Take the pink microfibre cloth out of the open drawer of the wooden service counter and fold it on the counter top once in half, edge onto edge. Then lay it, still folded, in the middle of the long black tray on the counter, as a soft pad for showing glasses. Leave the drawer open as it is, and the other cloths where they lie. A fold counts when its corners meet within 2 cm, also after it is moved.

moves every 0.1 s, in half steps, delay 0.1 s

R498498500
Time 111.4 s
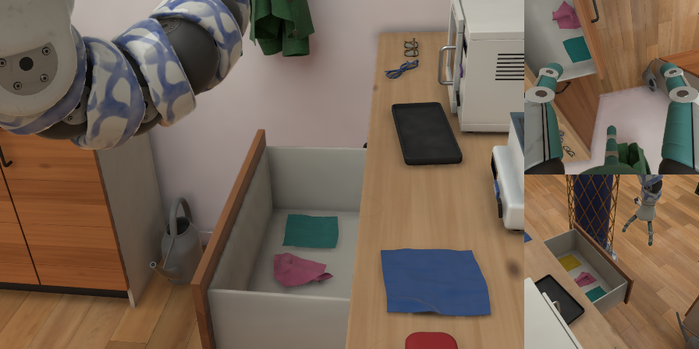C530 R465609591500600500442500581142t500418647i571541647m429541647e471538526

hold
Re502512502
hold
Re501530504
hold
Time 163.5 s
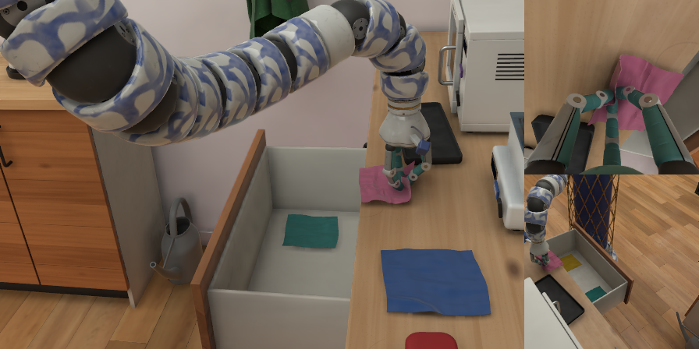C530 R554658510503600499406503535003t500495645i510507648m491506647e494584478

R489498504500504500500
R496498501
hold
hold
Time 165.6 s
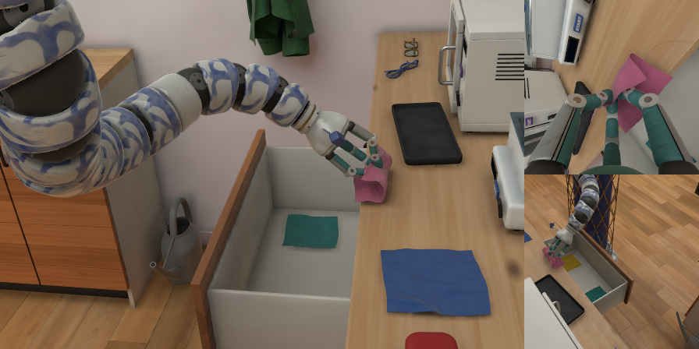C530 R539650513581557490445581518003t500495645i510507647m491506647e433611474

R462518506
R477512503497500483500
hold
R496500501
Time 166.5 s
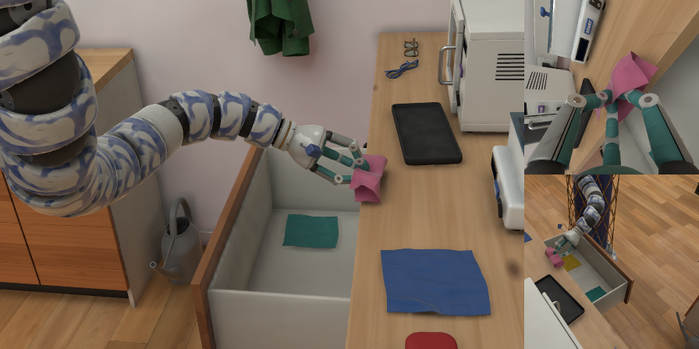C530 R535652514588546490456588517003t500495645i510507647m491506647e429617469

R495500493500474500500
R495500493500476500500
R499498496500478498500
R499498494
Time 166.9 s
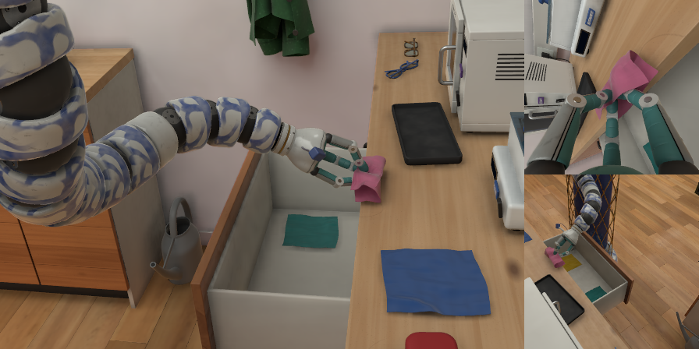C530 R534652513588547501454588511003t500495645i510507647m491506647e426618464

hold
hold
hold
hold
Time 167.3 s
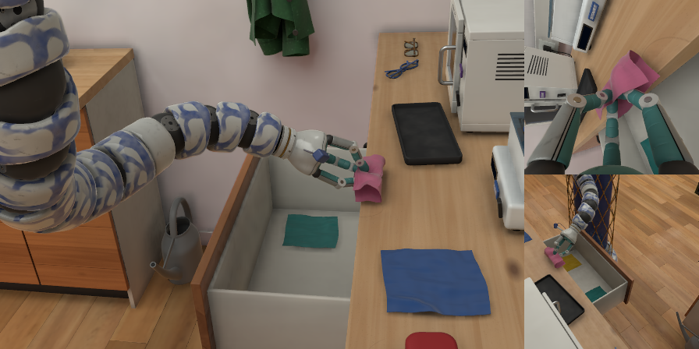C530 R534652513589546505454588509003t500495645i510507647m491507647e425618462

Rt500489500
Rt500488501
Rt500486502
Rt500483502
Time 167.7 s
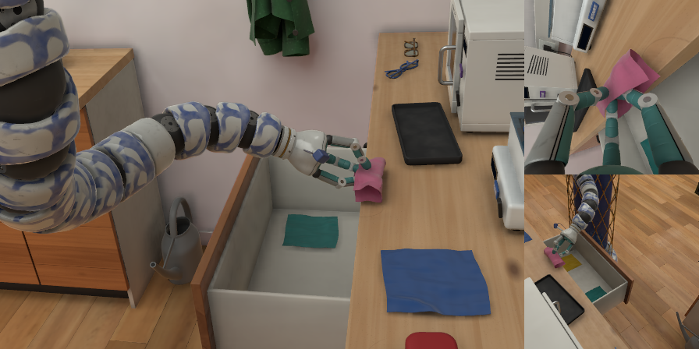C530 R534652513589546505454588509009t500483646i508505646m491505647e425618462

Rt500482502
Rt500482501
Rt500481500
Rt500482499
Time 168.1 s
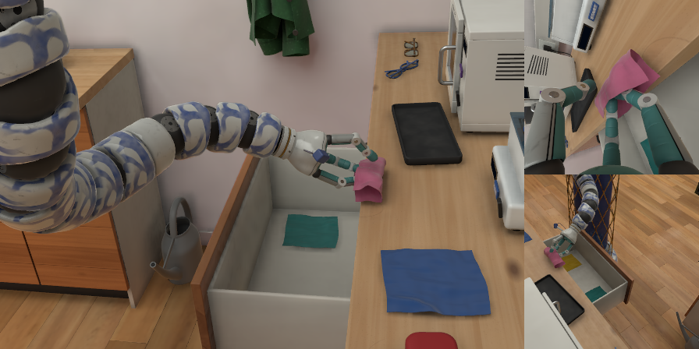C530 R534652513589546505454588509024t500460648i508505646m491505647e425618462

hold
hold
hold
hold
R496502501499500506500
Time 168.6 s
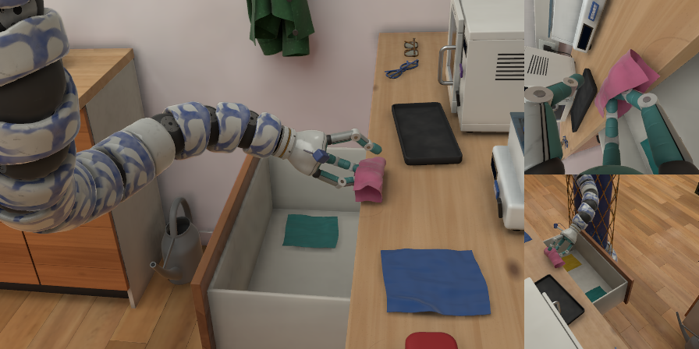C530 R534652513589546505454588509032t500448647i508505646m491505647e425618462

R491506502498502512500
R485512503497504522500
R479514504496506528500
R472514504494508536500e500444549
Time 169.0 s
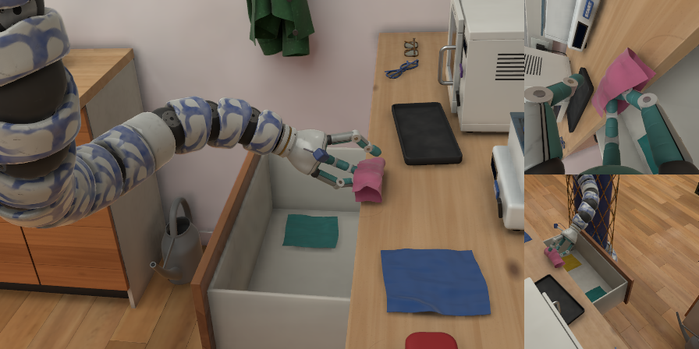C530 R533654513584553502447584509032t500448647i508505646m491505647e425615465

R468510506492508537500e503438554
R464504507491508541500
R464500505492506539500
R471494504493506533500
